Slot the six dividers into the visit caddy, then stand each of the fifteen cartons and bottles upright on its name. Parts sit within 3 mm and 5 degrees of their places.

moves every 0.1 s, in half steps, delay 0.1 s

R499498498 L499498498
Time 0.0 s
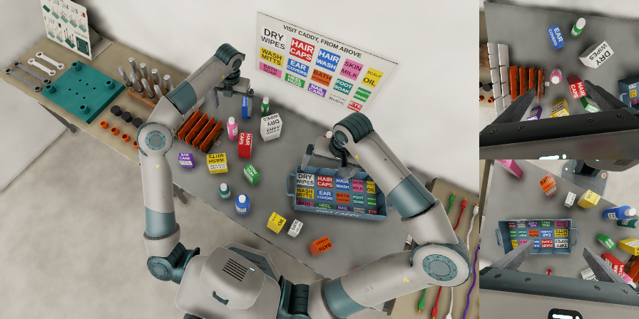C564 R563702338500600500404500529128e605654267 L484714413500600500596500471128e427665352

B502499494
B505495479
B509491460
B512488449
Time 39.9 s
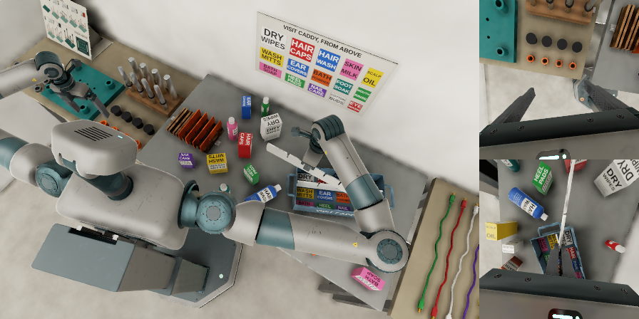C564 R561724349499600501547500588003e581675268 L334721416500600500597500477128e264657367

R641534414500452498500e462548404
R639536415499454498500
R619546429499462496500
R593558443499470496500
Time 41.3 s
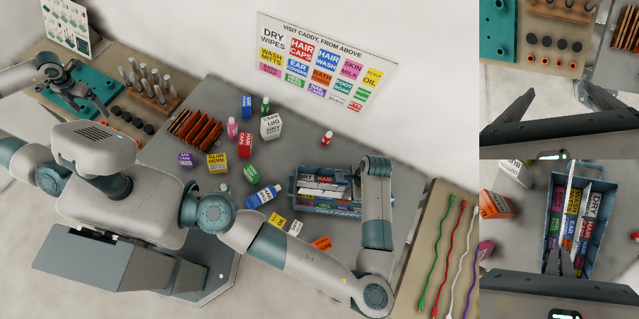C564 R592741331500600500513500599003e573684248 L334721416500600500597500477128e264657368

hold
hold
R498498500
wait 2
R499514498
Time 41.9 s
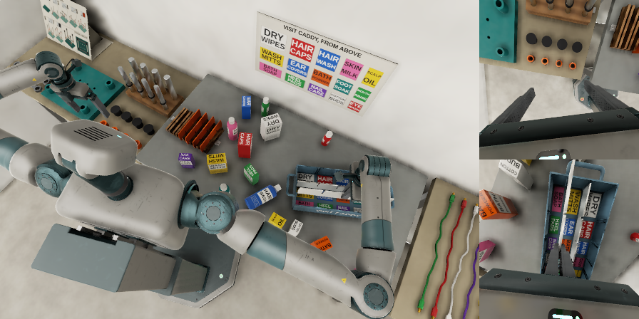C564 R591741331500600500513500599003e573684249 L334721416500600500597500477128e264657368

R499534498
R499554498
R499564498e497506495
R499568498e499504498
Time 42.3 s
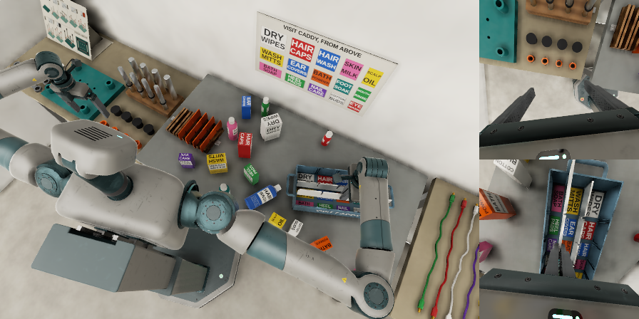C564 R591748331500600500513500599003e573683248 L334721416500600500597500477128e264657368

R499566498e499506498
R499552498
R498534500
R500516500
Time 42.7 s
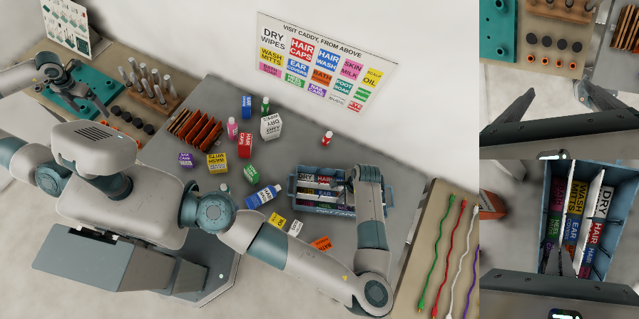C564 R591759331500600500513500599003e573684248 L334721416500600500597500477128e264657368

R498506500500500500513
hold
hold
R500498498
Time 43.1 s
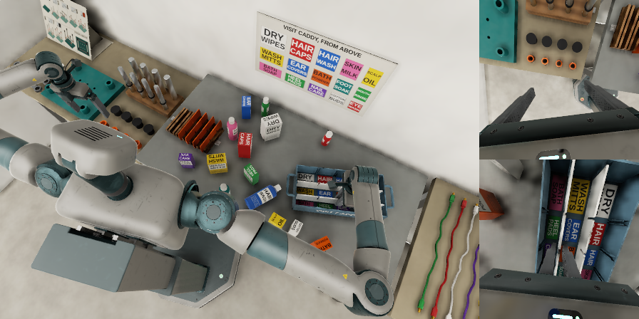C564 R591761331500600500513500599016e573684248 L334721416500600500597500477128e264657368

R500494498
R500474498
R498450500
R493416502500502500500e500502500
